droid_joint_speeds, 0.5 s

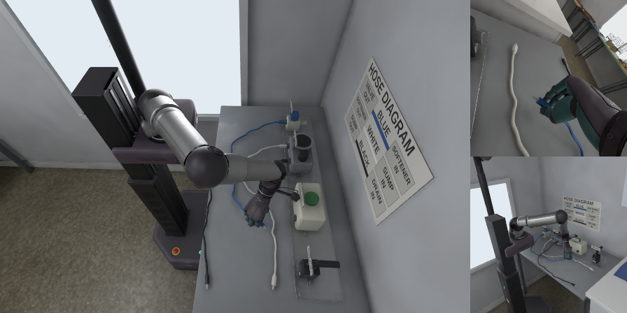R joints 53 80 46 99 85 -81 -10, 408 -225 57, 1 -2 -100, -57 -82 1, 9, tips 17 33 125, 21 59 127, 3 55 125, -12 50 121, -28 50 109. Torso joints 854. Base. Camera 364 -591 975, -6 60 -80, 100 5 -4

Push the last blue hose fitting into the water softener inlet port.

[-0.19, -0.05, -0.01, 0.29, -0.32, 0.05, -0.09, 1.00, 0.000, 0.000, 0.000, 0.000, 0.000, 0.000, 0.000, 0.000, 0.000, 0.000, 0.000, 0.000, 0.000, 0.000, 0.000, 0.000, 0.000, 0.000, 0.000]
